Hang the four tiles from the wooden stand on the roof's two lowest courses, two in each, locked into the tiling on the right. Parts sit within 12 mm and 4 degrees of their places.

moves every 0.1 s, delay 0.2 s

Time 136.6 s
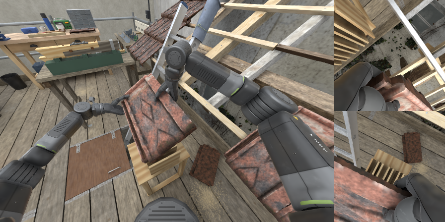C545 R489584354428568489563572531018t514540623i521573627m504573628r487574622l472577610e573557312 L446602378580458543461409485025t516471625i521431627m503430626r487427623l475422609e388597274 E500540

Li500503499r500504500l497499500
Lt500498500
L503496497
L506496489499496499500l498503500
L510497481498493497500
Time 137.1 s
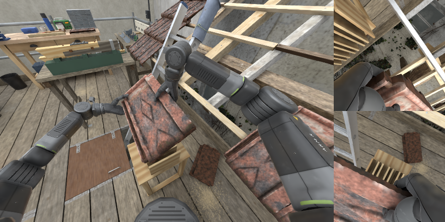C545 R489584354428568489563572531018t514540623i521573627m504573628r487574622l472577610e573557312 L447602378580458543460409485031t515476624i521430625m504430625r487430622l472414609e388597274 E500540

L513497476498491497500l499504500
L513497475499491497500l499504501
R504492500 L513497475499491497500
L513497475498491496500l499503501
L513497475498490496500
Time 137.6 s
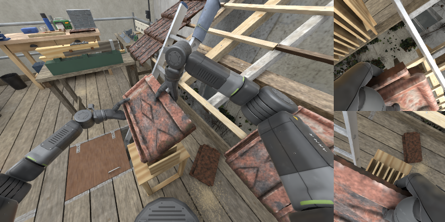C545 R489584354428568489563572531018t515540623i521574627m504573628r487574622l472577610e573557312 L450603370573456552459411482030t515476624i521430625m504430625r487430622l472418609e383598265 E500540

L513497475498491497500l500502500
L513497475499491497500
L512496476499491497500
Rr500495500 L508496483i500501500
Rr501492500 Lm500501500l500499500
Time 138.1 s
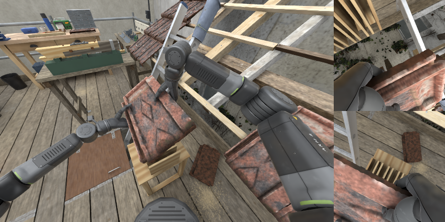C545 R489584354428568489563572530018t516541623i521574627m504573628r487573622l472575610e572557312 L456603359561453563457413476031t515476624i521429625m504430625r487430622l472421609e377596255 E500540

L502496497499499499500i500502500
Rr501490499 Li500503500
Rr501488497 Lm500502500l500499500
Lt501488501i501506501m500506501r500505500l497512500
Rr501488497 Lt502480497
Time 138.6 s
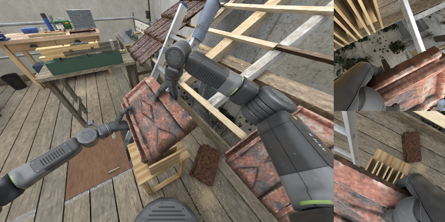C545 R489584354428568488563572530018t516541623i521574627m504573628r487573623l472576610e572557312 L457603357558452566456413476031t515476624i521429626m504430625r487430622l472419609e376594254 E500540

Lt503479495i502506500m500506500
Lt504475491i501506500m500507498r501506499
Lt503475490r501508498l500501500
L501495498m500508498r501510497
Lt502478491i499509499m500509498r501511496l501500500
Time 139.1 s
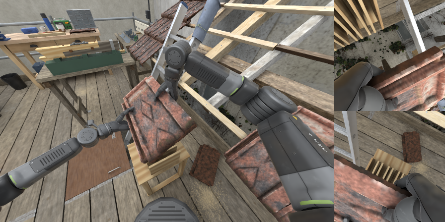C545 R489584354428568489563572530018t516541623i521574627m504573628r487573623l472575610e572557312 L457603357558452566457413476016t517462623i524430628m504431627r487432622l469431609e375594254 E500540

Rr500495498
Rr500492497
Rr500489497
Rr501488497
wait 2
R510485499502506507500 L502480504502504503500
R514477496505510512500e527504493 L503466509505508508500
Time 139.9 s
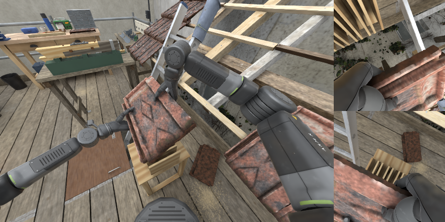C545 R489584354428568489563572530018t517541623i521575627m504573628r487573622l472574610e572557312 L457603357559453566457413476016t517461623i523430628m504431627r488433622l470431609e375593254 E500540

R517473496506512515500e532505491 L505456512507509512500
R517475496505512515500e530507490 L507456510506508512500
R516477497504511516500e529509489 L506455510505508513500
R514477497504510516500e527510489 L505454509504507513500
R514480497503509517500e526513488 L506456507503506513500
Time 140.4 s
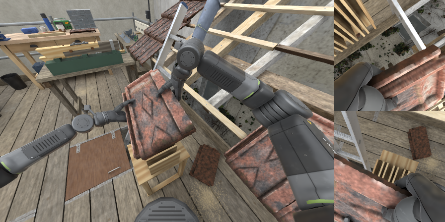C545 R492577353418557504555578530018t517541623i521575627m504573628r487573622l472575610e582559309 L459591361573458554469409472015t517461623i523430629m504431628r488433622l470431609e373584262 E500540

R513480498503508517500e523514488 L507456506503505514500
R513481499503507518500e522515487 L508455505503505514500
R512481500502506518500r500496500e520515487 L508456504503504515500
R511482500502505518500r501493499e518516487 L509456503502503515500
R509483501501504517500r501490499e517517487 L508459503501502514500
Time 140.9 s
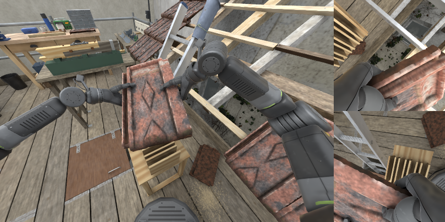C545 R497568352407532518537588531017t516542623i521574627m504573628r487573622l472575610e594565304 L462571365587476542490406467016t517461623i523430629m504431628r488433622l470431609e374572271 E500540

R507489500500503512500r501489498e510510492 L506472500500501509500
R504493500r501488497e505505496
Re501502499 L500495498
Rr502488497
hold
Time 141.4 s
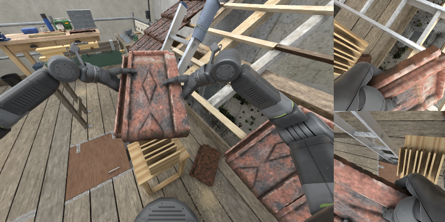C545 R499563353403512522519593533017t516542623i521574627m504573628r487573622l471575610e600570299 L465558366592494538509407464016t517461623i523429629m504431628r488432622l470431609e377564279 E500540

R502492498 L501492497
R503484498e492501500 L501484496e506502503
R502474498499502502500e487499498 L501474496500500499500e510501504
R502468498e485493498 L501468497e513496505
R502469498e485491499 L501469497e514495506
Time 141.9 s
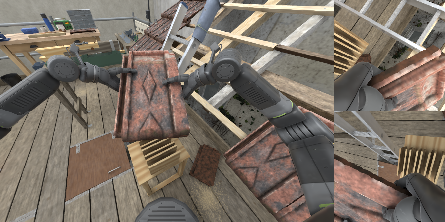C545 R499563353403512522519593533017t516542623i521574627m504573628r488573622l471575610e599572299 L465558366592493538508407464016t517461623i523429629m504431628r488432622l470431609e378565280 E500540

R502471499e484492499 L501472498e514495506
R502477500e485494497 L501478499498499499500e514495504
R502485500e487499496 L501486499e513499503
R502493500e491507497 Le509505503
Re495507499 L501497498
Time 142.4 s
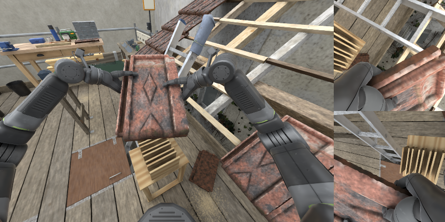C543 R499563358403512522519592533017t516542623i521574627m504573628r488573622l472575610e592581304 L465558372592493538509408463016t517461623i523429629m504431628r488432622l470431609e384576287 E500540

hold
hold
R502492497
B500500499
B501498493
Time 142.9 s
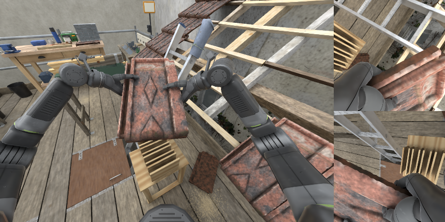C542 R499565360403512522519592533017t516542623i521574627m504573628r488573622l472575610e589585303 L465560373592493539509407463016t517461623i523429629m504431628r488432622l470431609e386580288 E500540

B503495481
B506490466
B508486453
B510483441
B511481432
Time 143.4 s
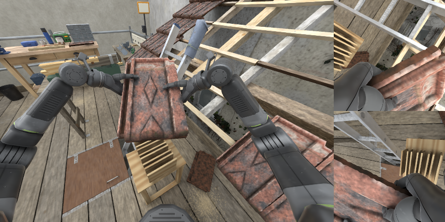C542 R499565360403512522519592533017t516542623i521574627m504573628r488573622l472575610e591585305 L465560373592493538508408463016t517461623i523429629m504431628r488432622l470431609e388580289 E500540

B512479428
B513478424
B512478424
R498492494 B512479426
B511481433
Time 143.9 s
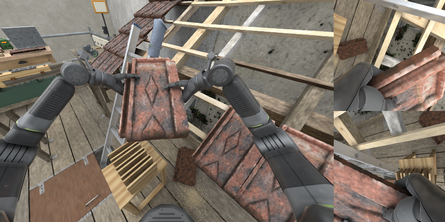C542 R500565360403511522519593533017t516542623i521574627m504573628r488573622l472575610e590585303 L466560374592494538509407463016t517461623i523429629m504431628r488432622l470431609e387579288 E500540

B510483441
B508485450
B506490463
B504495478
B502498491
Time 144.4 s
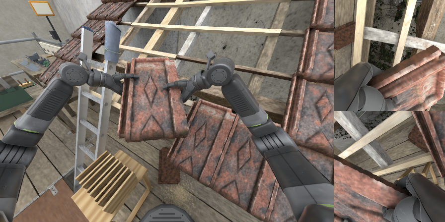C542 R499564360403511522519592533017t516542623i521574627m504573628r488573622l472575610e588585305 L465559374592493538509408463016t517461623i523429629m504431628r488432622l470431609e385580289 E500540

B502498491
B506497480
B511495464
B515493451
B519491440
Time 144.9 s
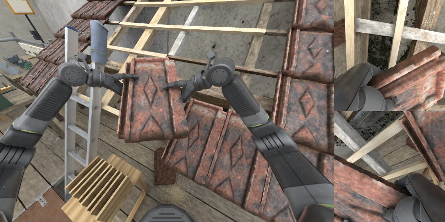C542 R499564359403512522519592534017t516542623i521574627m504573628r488573622l472575610e590585305 L465559373592493538508408462016t517461623i523429629m504431628r488432622l470431609e387579289 E500540

B521489433
B523488428
B523488424
B522488425
B521488429
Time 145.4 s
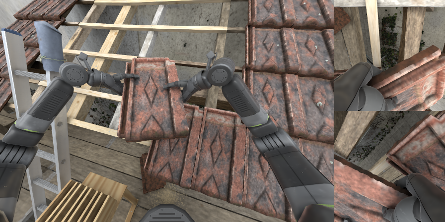C542 R499565359403512522519592533017t516542623i521574627m504573628r488573622l472575610e590585303 L465560373592493538508407463016t517461623i523429629m504431628r488432622l470431609e387579288 E500540

B520490435
B517492443
B514493454
L498495495 B510495467
B506497482
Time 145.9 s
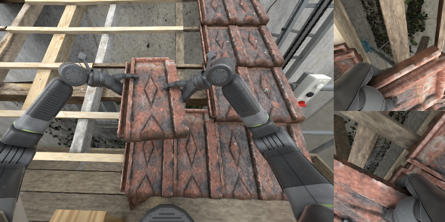C542 R499565359403512522519592533017t516542623i521574627m504573628r488573622l472575610e589585303 L465560373592493538509407463016t517461623i523429629m504431628r488432622l470431609e386579287 E500540

hold
hold
hold
hold
L501496499498500499500
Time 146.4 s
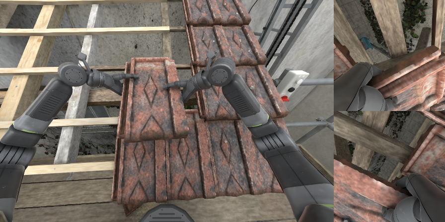C542 R499564359403512522519592533017t516542623i521574627m504573628r488573622l472575610e589585303 L465559373592493538509408463016t517461623i523429629m504431628r488432622l470431609e386579288 E500540

hold
hold
hold
hold
hold
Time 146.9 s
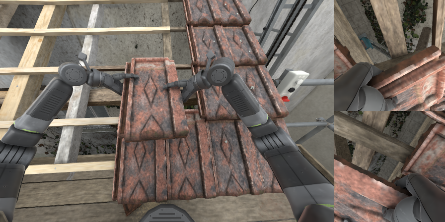C542 R499565360403512522519592533017t516542623i521574627m504573628r488573622l472575610e589585304 L465560373592493538508407463016t517461623i523429629m504431628r488432622l470431609e386579288 E500540

R507489517503501500500 L507491518502501500500
R512485537505502500500 L514486539505502500500
R516482549505503501500 L518483551505502499500
R516485549504503501500 L519486551504502499500
R514487546504503502500 L517487548504502499500
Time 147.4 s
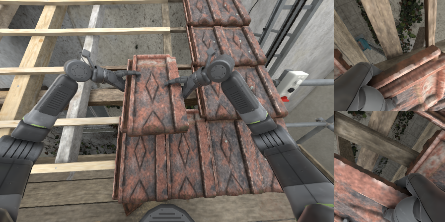C542 R501562367404512523520590537017t517542623i521574627m504573628r488573622l471575610e589582306 L467557381593491536508409459015t517461623i523429629m504431628r488432622l470431609e392579295 E500540

R511492542504503502500 L514491544503502500500
R507503535503503502500 L510504536502502500500
R503513529 L505515528
R500522522 L502524521
R499522517 L500524516
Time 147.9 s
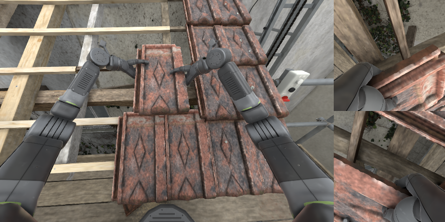C542 R507561391404510528522587544016t517542623i521574627m504573628r488573622l471575610e582577309 L474555406594489532506413451015t517461623i523429629m504431628r488432622l470431609e411572308 E500540

R499519511 L501521510498500499500
R500514506 L501516504497500499500
R501511502498501502500 L501513500496500499500
R501510499e498504498 L501513497496500499500
R501509492e503508495 L502511491
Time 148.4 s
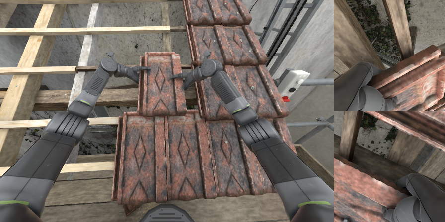C542 R507574400405510528522587544016t517542623i521574627m504573628r488573622l471575610e578581309 L474568415594488532505413452015t517461623i523429629m504431628r488432622l470431609e419574310 E500540

R501505487e506509494 L502507486
R501499489e503507495 L501501487498500499500
Re499502499
R500494498
L501496497
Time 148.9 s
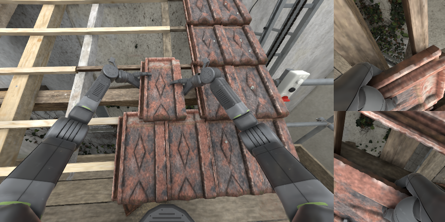C542 R507581398405510528522588543016t517542623i521574627m504573628r488573622l471575610e580585307 L474575413594489532505412453016t517461623i523429629m504431628r488432622l470431609e417579308 E500540

hold
hold
R500499498t501512495i500493499m500494498r500498500l500497500
Rt499500500i500499500m500499500r500499500l500500501
Rt500499500i500501500m500501500r500501500l500501500
